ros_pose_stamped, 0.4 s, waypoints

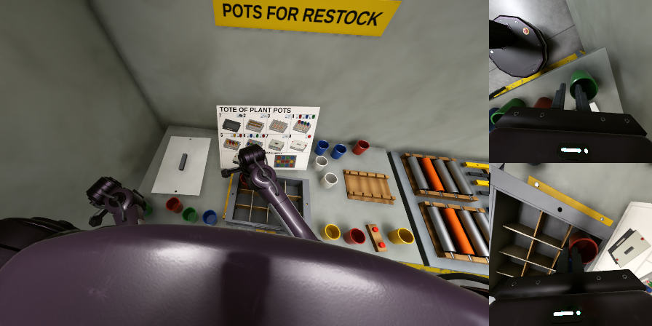R 406 29 100, 2 1 -100, 87 50 3, 5. L 247 434 70, 0 0 -100, 50 86 -1, 18. Base. Camera 120 10 752, 50 7 -86, 13 -99 0
right_pose: {position: {x: 0.4063, y: 0.0286, z: 0.0996}, orientation: {x: 0.501, y: 0.866, z: 0.011, w: 0.007}}
right_gripper: {position: 0.0047}
left_pose: {position: {x: 0.2469, y: 0.4338, z: 0.0698}, orientation: {x: -0.261, y: -0.965, z: 0.003, w: 0.002}}
left_gripper: {position: 0.0182}
base: {forward: 0.0000, left: 0.0000, turn_left: 0.000}

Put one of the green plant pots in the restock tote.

right_pose: {position: {x: 0.4062, y: 0.0293, z: 0.0676}, orientation: {x: 0.501, y: 0.866, z: 0.013, w: 0.010}}
right_gripper: {position: 0.0177}
left_pose: {position: {x: 0.2469, y: 0.4345, z: 0.0639}, orientation: {x: -0.261, y: -0.965, z: 0.000, w: -0.002}}
left_gripper: {position: 0.0002}
base: {forward: -0.0003, left: -0.0006, turn_left: 0.000}
